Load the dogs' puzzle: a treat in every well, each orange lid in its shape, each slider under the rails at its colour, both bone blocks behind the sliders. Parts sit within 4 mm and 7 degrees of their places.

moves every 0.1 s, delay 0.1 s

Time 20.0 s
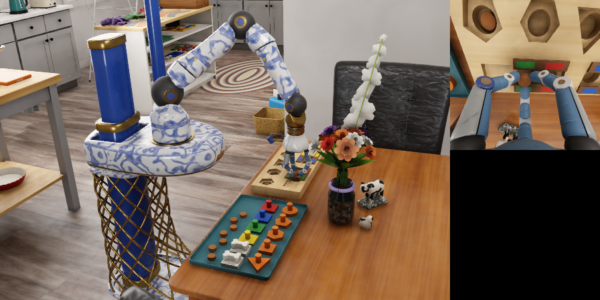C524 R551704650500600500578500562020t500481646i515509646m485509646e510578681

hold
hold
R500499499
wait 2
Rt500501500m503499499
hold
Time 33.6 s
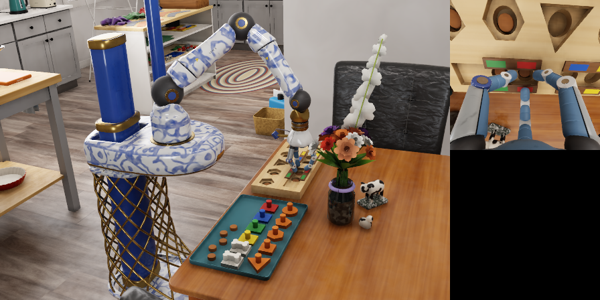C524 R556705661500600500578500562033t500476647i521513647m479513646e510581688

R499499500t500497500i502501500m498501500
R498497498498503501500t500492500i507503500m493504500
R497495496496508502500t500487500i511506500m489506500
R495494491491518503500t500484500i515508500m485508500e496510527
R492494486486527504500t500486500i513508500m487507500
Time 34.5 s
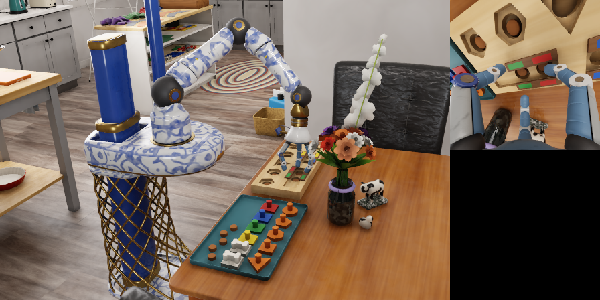C524 R552701653490597477597514520074t500454647i539523647m461522646e507589705

R499513497
R500512499499501500500
R500508500
R500505501
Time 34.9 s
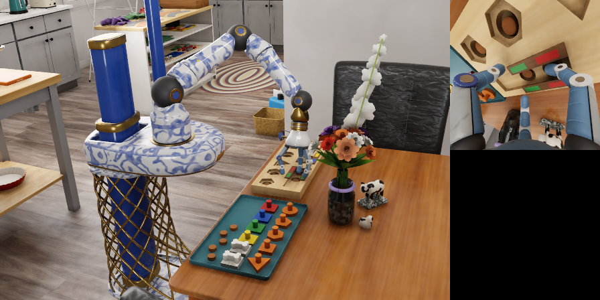C524 R551705651488595472599515508075t500454647i539523647m461523646e508595708

R501503500
R502502500i502501500
R503502500
R504501500i503503501
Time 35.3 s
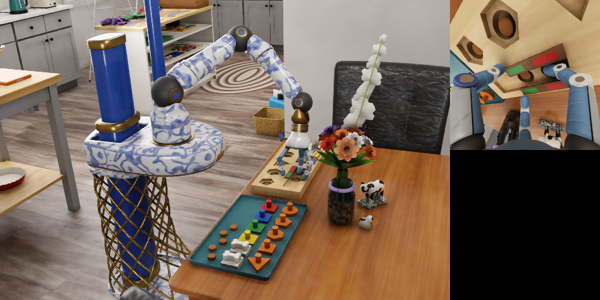C524 R552706652488595472599515508074t500454647i538521646m461523646e509595708

R503500500i504504501
R501498499i505504501e500503503
R500494500i505504501
R500489501501500500500t500503500i498499501m502499500
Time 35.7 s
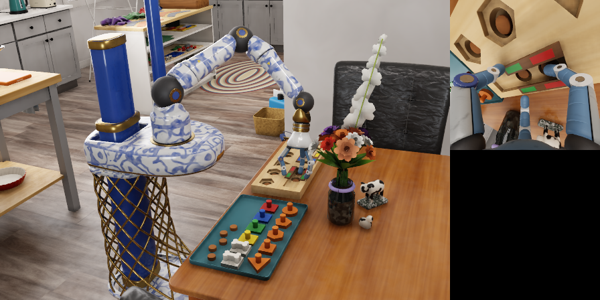C524 R553705652488595472599515508076t500454647i540523646m461523646e509596709

R502484505505500498500t500509500i490494500m507496500
R505484510511500495500t500512500m510494500
R508492519518500491500t500512500i489494499m510494500
R510501523522500490500t500512500i489494500m510494500
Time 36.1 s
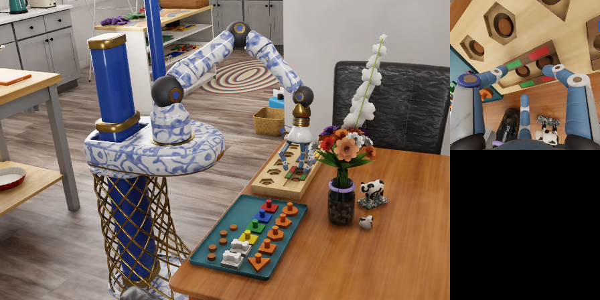C524 R554700655492598482599510509059t500463647i533519647m467519646e507587702

R508502516515500493500t500501500i498499500m501500500
Rt500507497i491494497m509495497
R501500502502500499500t500503500i498499500m502499500
Ri496498500m503498500
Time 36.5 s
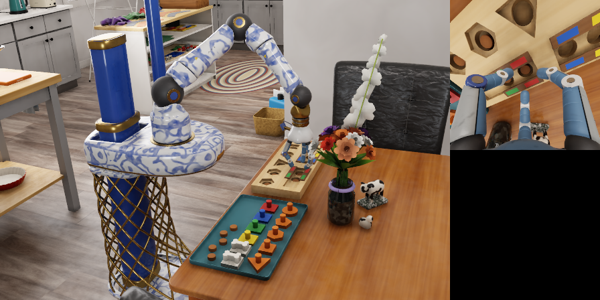C524 R557701661500600499599500510046t500469646i527516646m473516646e508583696

Rt500501501i499499501m501499501
R499499500t500506498i491495497m509495497
R496497495t500501500i499499500m502499500
R490493488t500505499i495497499m505498499e496494498
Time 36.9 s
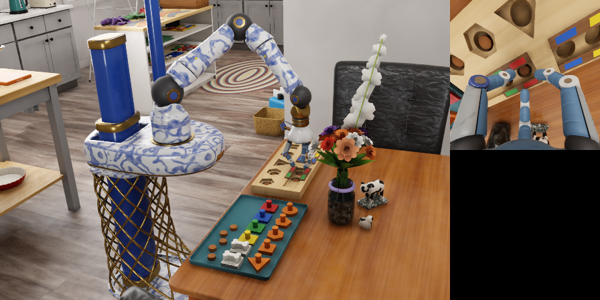C524 R557701661500600500599500510031t500476645i520512645m479512645e508582695

R480492475t500498501i503502502m497502502
R469494463t500500501i500500501m500500501
R461497453500501500500t500498501i502501501m498501501
R457498449
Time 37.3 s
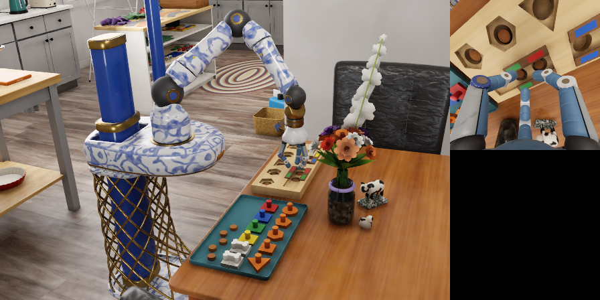C524 R547698649500600501599500510032t500476646i520512646m479512646e506576686

R457499449e498488466
R458499450499501500500e498491466
R458500449e498493463
R458500449e497495461
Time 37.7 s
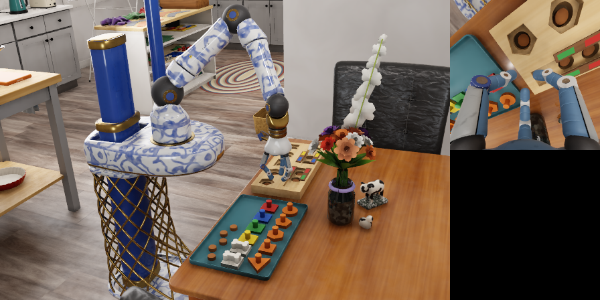C524 R532698631501600501600499509033t500475647i521512646m479513646e505572675

R457500449500501501500
R458500450
R458501449
R459502450499501500500e493505459
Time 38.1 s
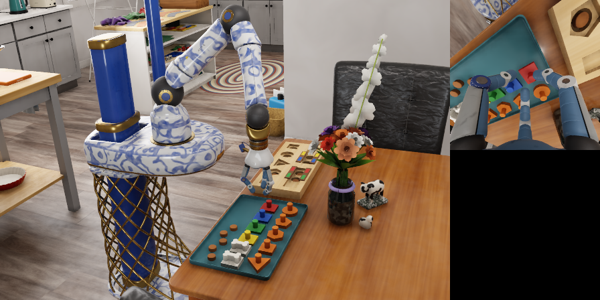C524 R515698609500600501600500508033t500475647i521512646m478513646e504570657

R459506451e494509458
R460511452e494514456
R470515463
R481518478
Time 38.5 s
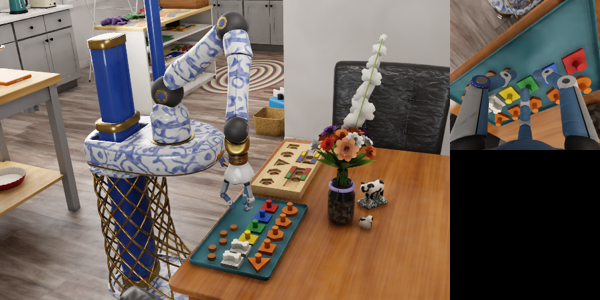C524 R496702586500600501600500507033t500475647i521512646m478513646e501575634

R492513491
R498506497
hold
hold
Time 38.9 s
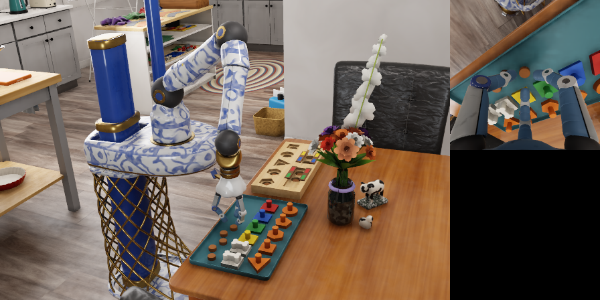C524 R493706582500600500600500507033t500475647i521512646m478513646e501578630

R500499500500501500500
hold
R500502500
R500509500
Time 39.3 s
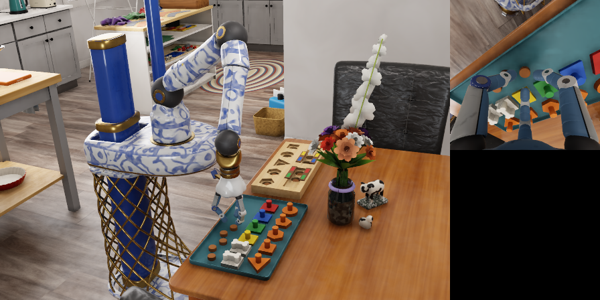C524 R493706582500600500600500506033t500475647i521512646m478513646e501578630

R500516500t500504500i497498500m503498500
R500517501t500505500i496498500
R500514501t500505500i496498500m503498500
R500507500t500504500i496498500m504498500
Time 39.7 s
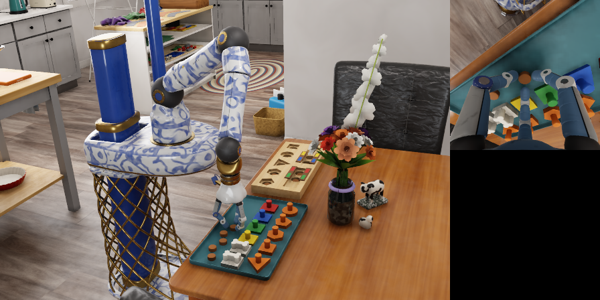C524 R493712582500600500600500506027t500479647i519511647m481511646e502581627

Rt500503500i497498500m504498500
Rt500502499i498499499m501499499
Rt500503499i496498499m503498499
R500497501t500503499i496498498
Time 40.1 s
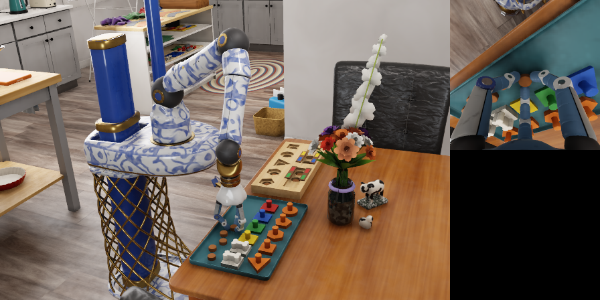C524 R493713582500600500600500506021t500482646i516509646m483510646e502582626

R501489503500499500500
R505481510500498500500
R514476526500496500500i498498499e502479532
R521477541500494500500m503499499e503477543
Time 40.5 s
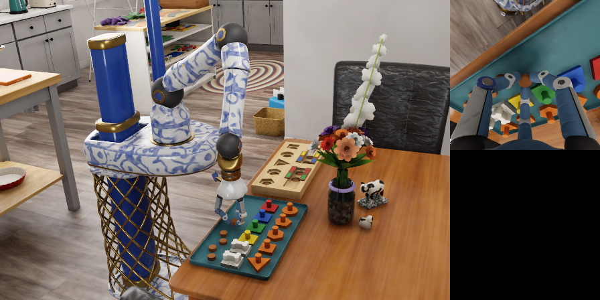C524 R495707587500600500600500509020t500483646i515509646m484509646e501576633

R526483552500493501500
R528490556500492501500
R529496556500491500500
R530498557501491500500
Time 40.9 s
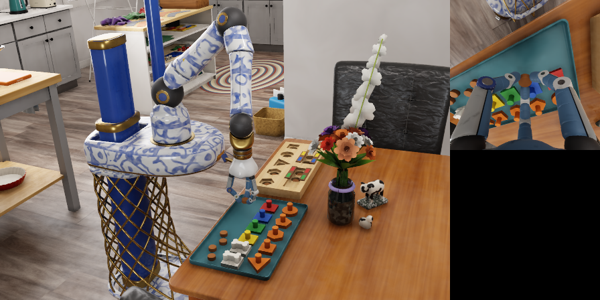C524 R505702607500600499598500519020t500483646i515509646m484509646e501570648

R529499557501491500500e503495541
R529500558501490500500e503497543
R529500557501490500500e501499541
R529500557501490500500e499500541
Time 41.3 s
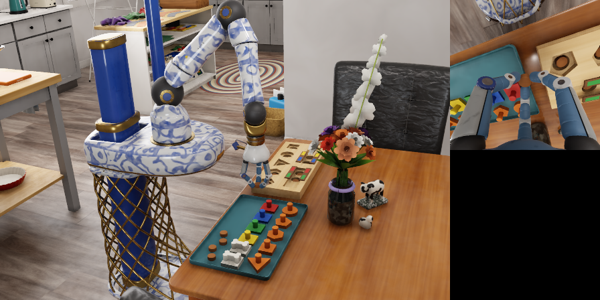C524 R517702631500600500595500532020t500483646i515509646m484509646e501567665

R529500557500490500500e498502542
R529500557500491500500e497504541
R529500556501492500500e496507539
R530501557501492499500e496509538
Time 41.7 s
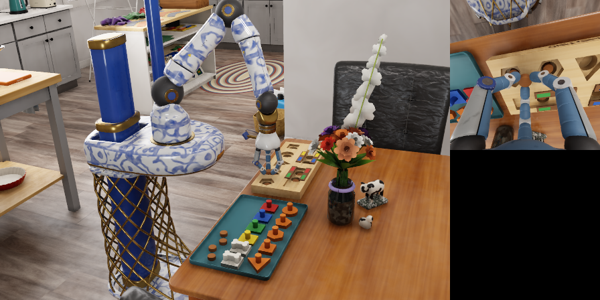C524 R530702658499600499589501545020t500483646i515509646m484509646e500569687

R529503556501492499500e496511536
R526504550501493500500
R518506536501495500500
R511506522500497499500
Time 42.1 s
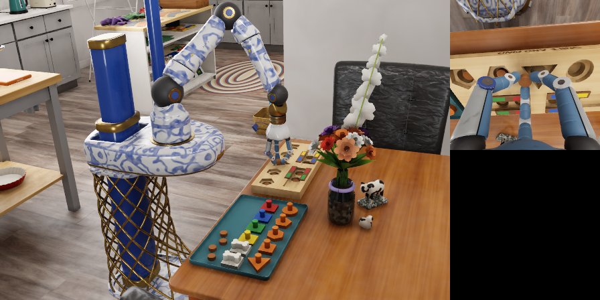C524 R540703678499600500584501554020t500483646i515509646m484509646e498574700

R505504510
R502501503
R500500500501500500500
R500500499
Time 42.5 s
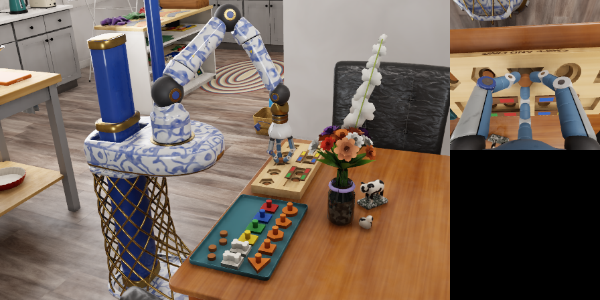C524 R541704681500600500584500555020t500483646i515509646m484509646e498575702

hold
R500501499i499499499m502499499
R500504500t500501500i499500500m501500500
R499506500t500499500i501500500m499500500
